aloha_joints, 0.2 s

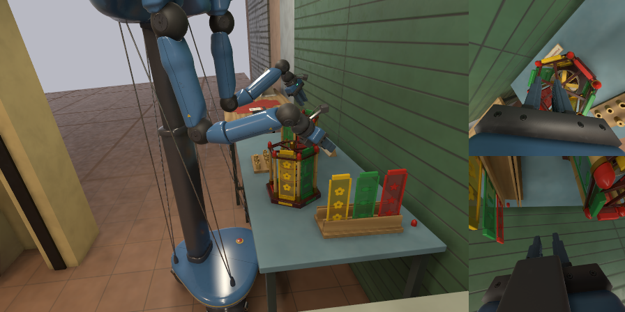R joints -2 2 106 31 -70 140, 571 -93 1051, 56 50 -67, -66 75 1, 24. L joints 32 -6 129 0 -91 116, 423 426 1084, 44 27 -85, -42 -78 -47, 24. Torso joints 835. Base. Camera 579 -1009 1447, -34 84 -42, 94 34 -9
[0.550, -0.106, 2.250, 0.001, -1.594, 2.031, 0.25, -0.032, 0.042, 1.842, 0.533, -1.225, 2.445, 0.26, 0.835, 0.000, 0.000, 0.000]

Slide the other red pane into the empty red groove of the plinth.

[0.551, -0.107, 2.250, 0.001, -1.594, 2.030, 0.25, -0.024, 0.144, 1.716, 0.469, -1.160, 2.517, 0.26, 0.835, 0.000, 0.000, 0.000]
